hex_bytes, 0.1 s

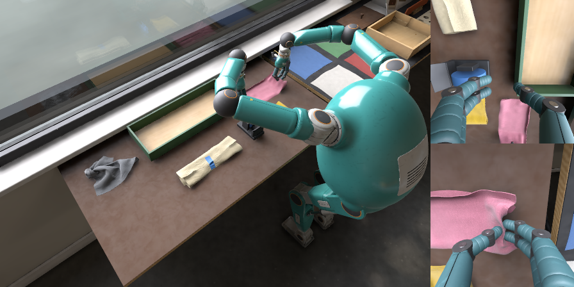R 327 1080 1258, -3 100 -2, 80 3 61, 0, tips 0 -8 143, 12 9 145, -12 9 145. L 79 985 1002, 1 100 0, -59 0 81, 37, tips 0 28 146, 12 -26 147, -12 -26 147. Base. Camera 1119, -2 80 60, 100 2 0

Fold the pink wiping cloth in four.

7FD7C67A5800800800FFF8008008008008008008007F4804800800800800800800B45800800800800800800800800800800800800
